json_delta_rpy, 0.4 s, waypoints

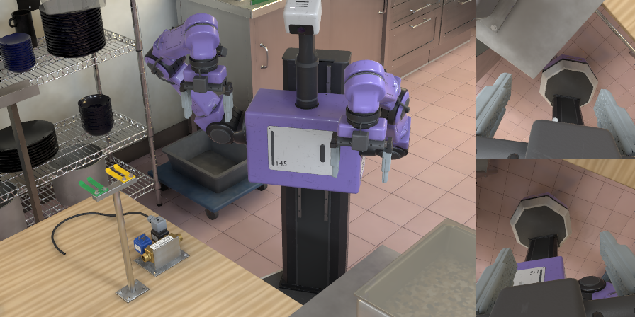R 386 -182 321, 0 0 -100, 0 -100 0, 94. L 556 211 303, 0 0 -100, 0 -100 0, 94. Base. Camera 1808 333 1084, -82 -26 -51, -27 96 -5

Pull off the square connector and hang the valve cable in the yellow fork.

{"right": {"position": {"x": -4.1, "y": -1.5, "z": 1.0}, "rotation": {"roll": 0.1, "pitch": -0.3, "yaw": 0.0}}, "left": {"position": {"x": -2.9, "y": -2.2, "z": 2.3}, "rotation": {"roll": 0.1, "pitch": -0.2, "yaw": 0.0}}, "base": {"forward": 3.7, "left": 0.0, "turn_left": 0.0}}
